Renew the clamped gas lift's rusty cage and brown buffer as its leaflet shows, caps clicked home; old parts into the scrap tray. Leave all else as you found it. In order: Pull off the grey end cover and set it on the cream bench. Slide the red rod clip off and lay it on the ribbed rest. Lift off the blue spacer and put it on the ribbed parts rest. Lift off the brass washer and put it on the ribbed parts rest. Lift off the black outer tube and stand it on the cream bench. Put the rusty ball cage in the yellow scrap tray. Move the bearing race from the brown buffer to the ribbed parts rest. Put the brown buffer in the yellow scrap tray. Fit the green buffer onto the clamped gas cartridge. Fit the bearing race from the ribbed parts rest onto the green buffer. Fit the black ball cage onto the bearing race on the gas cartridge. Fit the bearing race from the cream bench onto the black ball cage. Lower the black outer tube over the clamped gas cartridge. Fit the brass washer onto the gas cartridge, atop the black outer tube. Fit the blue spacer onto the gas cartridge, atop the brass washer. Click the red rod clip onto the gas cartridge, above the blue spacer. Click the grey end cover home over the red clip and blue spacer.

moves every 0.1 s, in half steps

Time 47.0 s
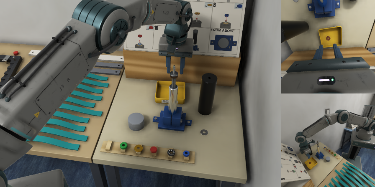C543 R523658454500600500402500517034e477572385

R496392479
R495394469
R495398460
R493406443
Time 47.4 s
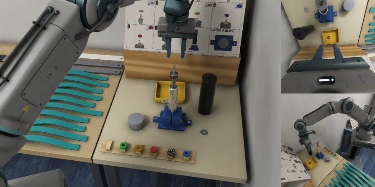C543 R522636447500600501402500517034e474555378

R490418429500500500497
R488440412
R487462402
R488484406e486436436
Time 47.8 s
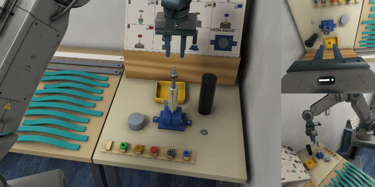C543 R519626428500600501402500517031e469536365

R489498422e491456447
R494524453
R498544483
R500552500
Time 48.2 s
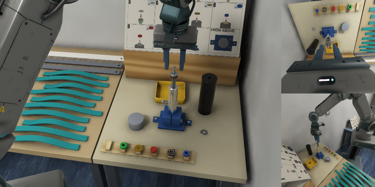C543 R518631420500600501402500517031e469531359

R500542500
R499522499
hold
hold
R500500500
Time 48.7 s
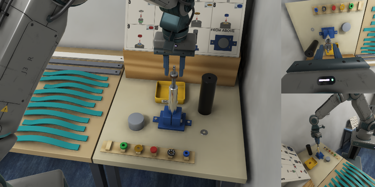C543 R518635420500600501402500517031e470533360

R500500500500500500497
hold
R500500500500500500497
hold
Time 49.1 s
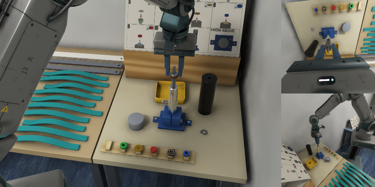C543 R518635420500600501402500517025e470533361

R500500500500500500497
hold
R500498500
R500486500500500500496
R500472500500500500509
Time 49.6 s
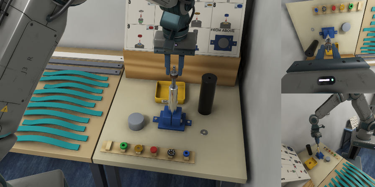C543 R518634420500600501402500517024e470533360

R500456500
R496448498
R479458490
R459478481
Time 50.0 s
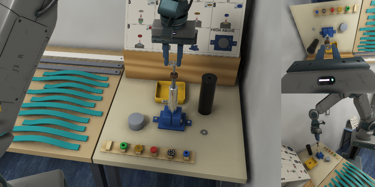C543 R516625419500600501402500518025e467529357

R434512469
R417538460499500501500
R408554456
R408558456
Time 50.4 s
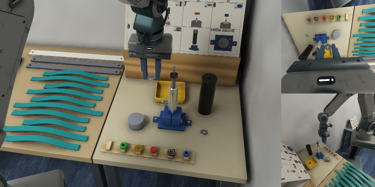C543 R499633411500600500402500518025e459522353

R410564456
R413568458
R417572460
R419576461
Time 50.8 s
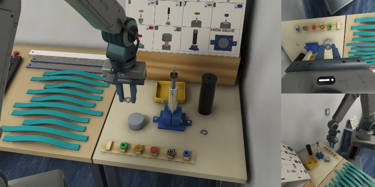C543 R482647402500600500402500518025e454520353

R426584463
R433590467
R443598472
R452602476
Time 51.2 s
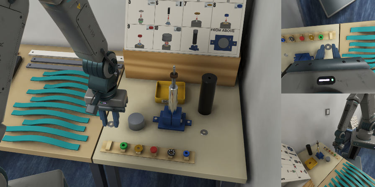C543 R468666396500600500402500518025e453525362

R466606485
R482600493
R493578496
R499550499
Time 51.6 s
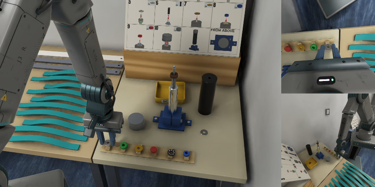C543 R465684394500600500402500518025e457539376

R500522500
hold
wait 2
R499500499500500500510
hold
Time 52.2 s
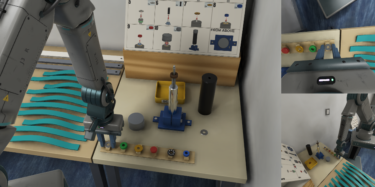C543 R465686394500600500402500518034e457541378

R500500500
hold
R500490500
R500474500
R508448506
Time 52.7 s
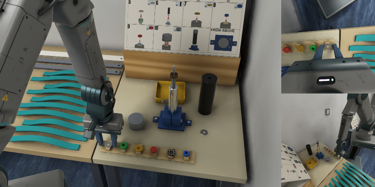C543 R465684394500600500402500518035e457539376

R525422512
R545408521
R559406527
R566410531
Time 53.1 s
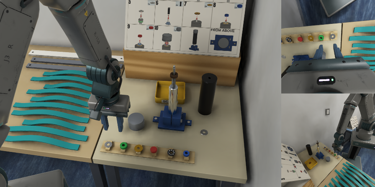C543 R473667398500600500402500518035e456528364

R569414534
R573416536
R574418537
R576420536
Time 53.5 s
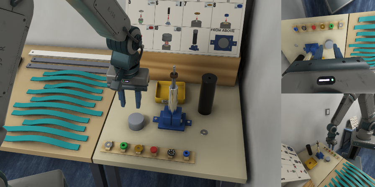C543 R487649405500600500402500518035e458523356

R577420537
R577420537
R578422539
R577426537
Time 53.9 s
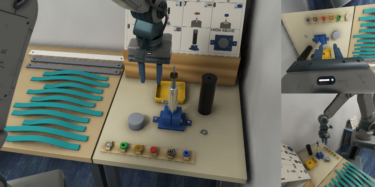C543 R503633413500600500402500518035e461524354

R577430537
R567456533
R552494525
R531532515
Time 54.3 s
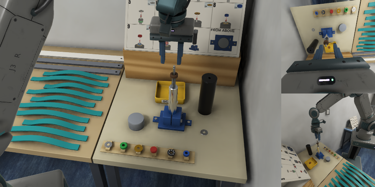C543 R517624420499600500402499518035e466529357

R513554507e524524513
R501558501
R500554500
R500540500
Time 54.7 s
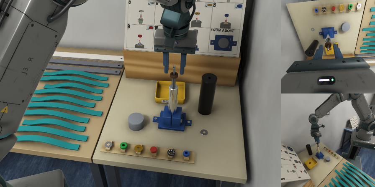C543 R518635420500600500402499518035e470533360

hold
hold
hold
hold
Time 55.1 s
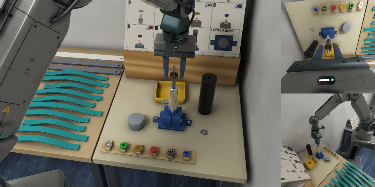C543 R518637420500600500402500518035e471534361

R500500500500500500465
hold
hold
hold
R500490500
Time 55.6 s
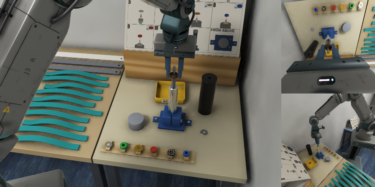C543 R518637420500600500402500518023e471534361

R500474500
R500452500
R499438499
R497442514
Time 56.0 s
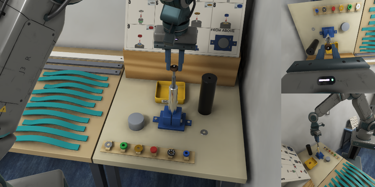C543 R518629420500600500402500518023e469531359

R496466540
R496494571
R495516590
R494536595
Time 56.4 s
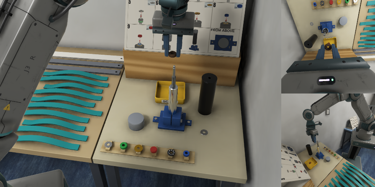C543 R518625433499600500402499517023e469537366

R494554589
R495570576
R496584562
R497594549
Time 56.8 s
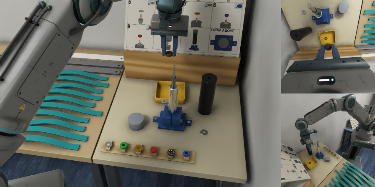C543 R517639449499600500402499518023e472553378

R498598538
R499602528
R498604518
R498604513
